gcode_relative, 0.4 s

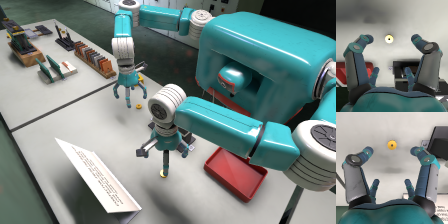R 418 -269 91, -1 0 -100, 60 80 -1, 100, tips 0 -57 124, 57 0 124, 0 57 124, -57 0 124. L 478 50 101, 1 0 -100, 80 -59 1, 102, tips 0 58 123, 57 0 124, 0 -57 124, -57 0 123. Base. Camera 670 288 588, -45 -55 -70, -79 61 3

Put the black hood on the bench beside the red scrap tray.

T1 G91 G1 X21.6 Y3.5 Z33.5 A0.0 B0.0 C0.0 S104.8
T2 G91 G1 X-56.9 Y-56.2 Z55.2 A0.0 B0.0 C0.0 S106.3
